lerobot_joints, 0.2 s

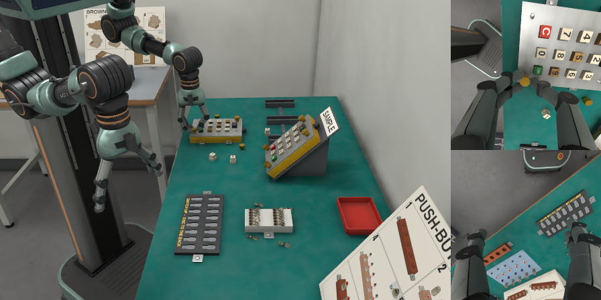R joints 14 -7 100 -7 -114 -91, 475 -204 202, 0 0 -100, 0 100 0, 126, tips 0 -75 146, 12 74 147, -12 74 147. L joints -32 4 116 3 -84 -141, 238 252 55, 0 0 -100, 79 61 0, 10, tips 0 15 146, 12 -11 148, -12 -12 147. Torso joints 889. Base. Camera 1030 -571 679, -53 66 -54, 80 61 -4
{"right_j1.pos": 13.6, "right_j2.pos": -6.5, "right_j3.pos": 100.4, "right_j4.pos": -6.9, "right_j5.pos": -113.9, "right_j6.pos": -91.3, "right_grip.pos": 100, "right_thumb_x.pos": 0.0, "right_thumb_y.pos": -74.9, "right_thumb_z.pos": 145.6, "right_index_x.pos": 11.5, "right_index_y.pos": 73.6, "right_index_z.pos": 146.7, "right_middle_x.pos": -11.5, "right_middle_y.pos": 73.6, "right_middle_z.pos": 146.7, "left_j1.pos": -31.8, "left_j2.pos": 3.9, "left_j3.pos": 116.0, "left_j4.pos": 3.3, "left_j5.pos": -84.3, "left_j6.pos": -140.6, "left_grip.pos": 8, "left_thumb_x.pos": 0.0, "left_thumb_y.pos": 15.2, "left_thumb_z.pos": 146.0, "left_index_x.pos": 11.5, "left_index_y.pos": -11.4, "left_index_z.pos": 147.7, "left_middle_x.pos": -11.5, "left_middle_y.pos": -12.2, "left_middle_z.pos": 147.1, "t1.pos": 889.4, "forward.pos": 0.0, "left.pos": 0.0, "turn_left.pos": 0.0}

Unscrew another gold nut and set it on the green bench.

{"right_j1.pos": 13.6, "right_j2.pos": -6.5, "right_j3.pos": 100.3, "right_j4.pos": -6.9, "right_j5.pos": -113.9, "right_j6.pos": -91.3, "right_grip.pos": 100, "right_thumb_x.pos": 0.0, "right_thumb_y.pos": -74.9, "right_thumb_z.pos": 145.6, "right_index_x.pos": 11.5, "right_index_y.pos": 73.6, "right_index_z.pos": 146.8, "right_middle_x.pos": -11.5, "right_middle_y.pos": 73.6, "right_middle_z.pos": 146.8, "left_j1.pos": -32.1, "left_j2.pos": 3.8, "left_j3.pos": 116.2, "left_j4.pos": 3.0, "left_j5.pos": -83.8, "left_j6.pos": -122.3, "left_grip.pos": 0, "left_thumb_x.pos": 0.0, "left_thumb_y.pos": 8.1, "left_thumb_z.pos": 142.9, "left_index_x.pos": 11.5, "left_index_y.pos": -7.0, "left_index_z.pos": 145.1, "left_middle_x.pos": -11.5, "left_middle_y.pos": -8.8, "left_middle_z.pos": 145.0, "t1.pos": 889.4, "forward.pos": -0.2, "left.pos": 0.1, "turn_left.pos": 0.0}
